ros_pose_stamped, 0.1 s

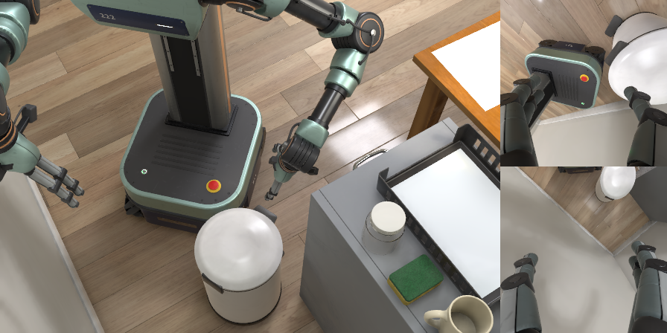R 613 13 1040, 0 0 -100, 0 100 0, 126, tips 0 -75 146, 12 74 147, -12 74 147. L 209 333 527, -24 -32 -92, 97 -1 -25, 116, tips 0 67 146, 12 -66 147, -12 -65 147. Camera 972 512 1890, -49 -16 -86, -25 97 -4
right_pose: {position: {x: 0.6134, y: 0.0131, z: 1.0398}, orientation: {x: 0.000, y: -1.000, z: 0.001, w: 0.001}}
right_gripper: {position: 0.1261}
right_thumb: {thumb_x: 0.0000, thumb_y: -0.0749, thumb_z: 0.1456}
right_index: {index_x: 0.0115, index_y: 0.0736, index_z: 0.1467}
right_middle: {middle_x: -0.0115, middle_y: 0.0736, middle_z: 0.1467}
left_pose: {position: {x: 0.2093, y: 0.3327, z: 0.5265}, orientation: {x: 0.680, y: 0.704, z: -0.204, w: 0.026}}
left_gripper: {position: 0.1156}
left_thumb: {thumb_x: 0.0000, thumb_y: 0.0670, thumb_z: 0.1455}
left_index: {index_x: 0.0115, index_y: -0.0662, index_z: 0.1468}
left_middle: {middle_x: -0.0115, middle_y: -0.0653, middle_z: 0.1469}

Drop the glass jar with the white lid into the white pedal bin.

right_pose: {position: {x: 0.6134, y: 0.0130, z: 1.0398}, orientation: {x: 0.000, y: -1.000, z: 0.001, w: 0.001}}
left_pose: {position: {x: 0.2373, y: 0.3340, z: 0.5722}, orientation: {x: 0.676, y: 0.713, z: -0.185, w: 0.002}}
left_gripper: {position: 0.1155}
left_thumb: {thumb_x: 0.0000, thumb_y: 0.0672, thumb_z: 0.1454}
left_index: {index_x: 0.0115, index_y: -0.0656, index_z: 0.1467}
left_middle: {middle_x: -0.0115, middle_y: -0.0656, middle_z: 0.1468}
